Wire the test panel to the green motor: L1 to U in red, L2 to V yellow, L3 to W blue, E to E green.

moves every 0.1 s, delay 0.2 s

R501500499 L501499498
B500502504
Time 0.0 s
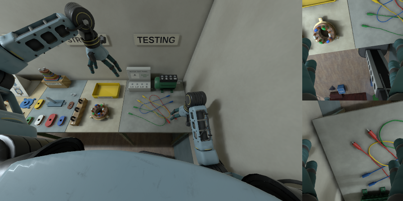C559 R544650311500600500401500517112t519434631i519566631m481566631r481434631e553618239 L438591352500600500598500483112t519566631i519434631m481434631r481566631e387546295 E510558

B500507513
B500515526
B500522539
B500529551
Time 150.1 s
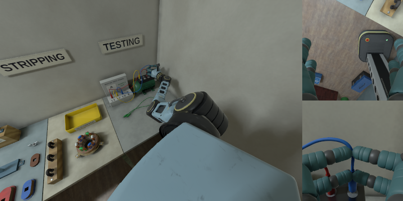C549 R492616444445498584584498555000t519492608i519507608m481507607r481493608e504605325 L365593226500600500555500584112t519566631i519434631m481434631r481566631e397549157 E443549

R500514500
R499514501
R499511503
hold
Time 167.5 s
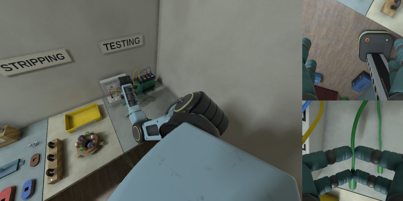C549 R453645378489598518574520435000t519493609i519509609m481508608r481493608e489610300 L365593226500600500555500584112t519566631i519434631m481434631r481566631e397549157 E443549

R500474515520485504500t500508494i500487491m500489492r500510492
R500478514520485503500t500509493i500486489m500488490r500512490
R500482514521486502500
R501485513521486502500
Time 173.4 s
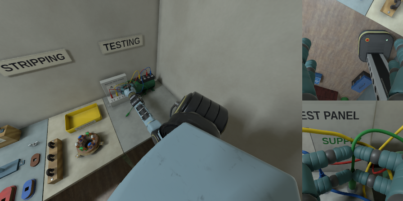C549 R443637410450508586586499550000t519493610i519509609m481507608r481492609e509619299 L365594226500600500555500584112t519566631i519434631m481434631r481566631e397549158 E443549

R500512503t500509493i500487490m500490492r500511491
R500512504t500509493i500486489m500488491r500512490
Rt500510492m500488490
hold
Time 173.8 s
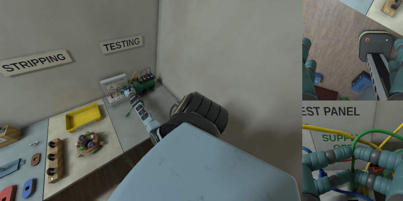C549 R443638411450508586586499550000t519493609i519509609m481507608r481492608e507618300 L364594227500600500555500584112t519566631i519434631m481434631r481566631e396549159 E443549

hold
hold
R501506503
R501501502
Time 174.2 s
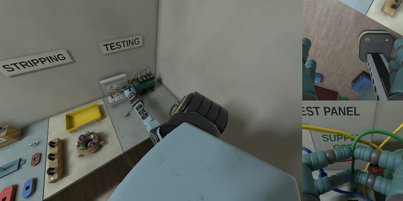C549 R443638412450509586586499550000t519493609i519509609m481507608r481493608e508618301 L365594227500600500555500584112t519566631i519434631m481434631r481566631e396549160 E443549

R501498502
R501496502
hold
hold
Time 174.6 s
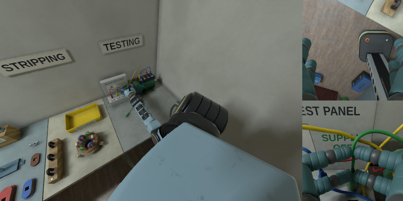C549 R443638410450510586586499550000t519493609i519509609m481507608r481492608e510619298 L365594226500600500555500584112t519566631i519434631m481434631r481566631e397549158 E443549

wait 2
Rt500508493i500488490m500490492r500511491
Rt500500497i500496495m500498497r500502496
Rt500491499i500506499m500508500r500492500
Rt500488500i500510500m500512501r500489501
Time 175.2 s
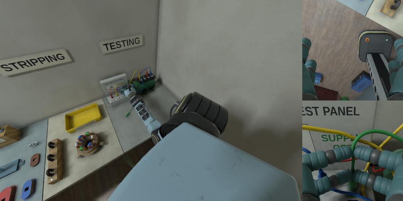C549 R444638410450510586586499550000t519493609i519509609m481507608r481492608e510619298 L365594226500600500555500584112t519566631i519434631m481434631r481566631e397549157 E443549

Rt500488501i500512501m500513503r500487502
Rt500494501i500508501m500508502r500492501
Rm500503501r500497501
hold
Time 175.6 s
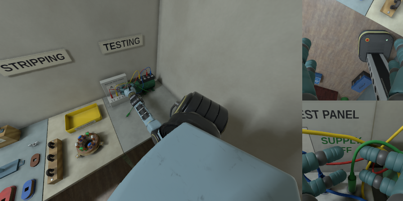C549 R443637410450509586586499550022t519480609i519519609m481519609r481481609e510619298 L365594226500600500555500584112t519566631i519434631m481434631r481566631e397549157 E443549

R503498498498500500500t500501500
R506495494495500501500
R509493487491500501500e533504504
R512492481486500501500i500500501e544504506
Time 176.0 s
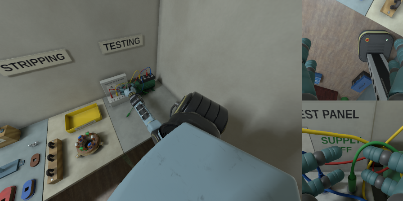C549 R444637409450511586587500550023t519481609i519520609m481519609r481481609e512619298 L365594226500600500555500584112t519566631i519434631m481434631r481566631e397549157 E443549

R513492475481501501500
R513495472478501501500
R511498470476502500500i500499500
R510501470476503499500
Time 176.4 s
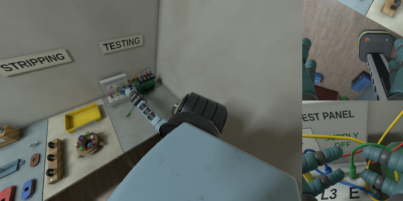C549 R448635403451525584587510548023t519481609i519520610m481519609r481481610e525620299 L365593226500600500555500584112t519566631i519434631m481434631r481566631e397549157 E443549

R509503472476505499500
R508506474476507498500e499500498
R507508475476508498500
R506510477476509497500
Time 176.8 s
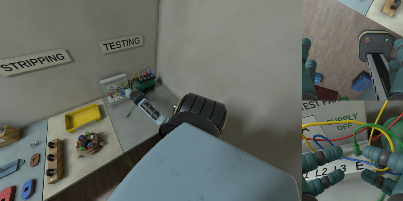C549 R451636394455547576589521540022t519481609i519519610m481519609r481481610e529620298 L365593226500600500555500584112t519566631i519434631m481434631r481566631e397549157 E443549

R504512478477510497500
R503513480477511497500
R502515481478512496500
R502516482478512496500
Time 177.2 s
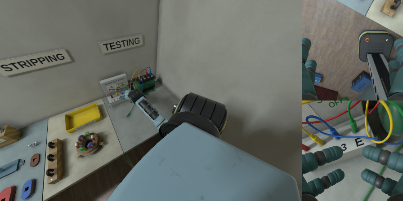C549 R452641386466568564594527521022t519481609i519519610m481519609r481481610e525620297 L365594226500600500555500584112t519566631i519434631m481434631r481566631e397549157 E443549

R502517482478512496500
R501517482479513496500
R501516483479514495500e475496506
R501516484480514495500
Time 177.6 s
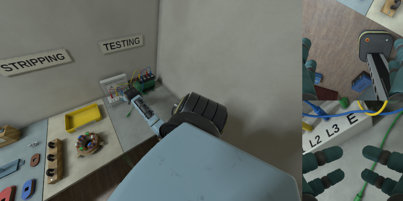C549 R453646381476582552597526504022t519481609i519519610m481519609r481481610e516620297 L365594226500600500555500584112t519566631i519434631m481434631r481566631e397549157 E443549

R501516485480514495500
R501516485480515495500
R501515485480515496500
R502514485480515496500
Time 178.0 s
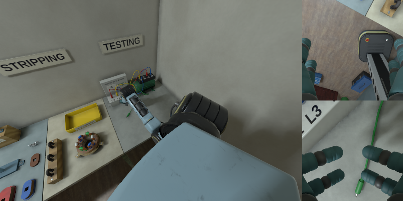C549 R453652375489594533597518481022t519481609i519519610m481519609r481481610e509618299 L365593226500600500555500584112t519566631i519434631m481434631r481566631e397549157 E443549

R502513485481515496500
R502512485481515496500
R503511486482515496500
R503508488484513497500
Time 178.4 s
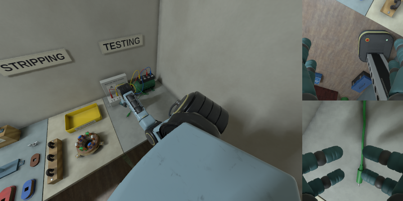C549 R454656370496599516593510465022t519481609i519519610m481519609r481481610e502616301 L365593226500600500555500584112t519566631i519434631m481434631r481566631e397549157 E443549

R503506491488510498500
R502503494
hold
hold
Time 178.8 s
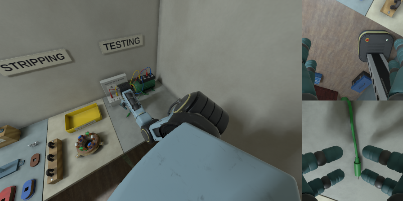C549 R455659367500600502588501453022t519481609i519519610m481519609r481481610e498613303 L365593226500600500555500584112t519566631i519434631m481434631r481566631e397549157 E443549

hold
hold
R502505499499498500500
R503510499499496500500
R505517498499495500500
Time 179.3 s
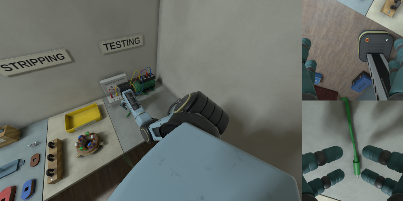C549 R455659366500600501588500452022t519481609i519519610m481519609r481481610e498613303 L365593226500600500555500584112t519566631i519434631m481434631r481566631e397549157 E443549

R505521498500495500500
R504522499
R503519499500498500500
R502513500
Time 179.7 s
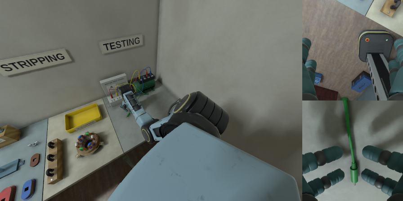C549 R456666366500600500590500457022t519481609i519519610m481519609r481481610e499614303 L365593226500600500555500584112t519566631i519434631m481434631r481566631e397549157 E443549

hold
hold
R501503500
hold
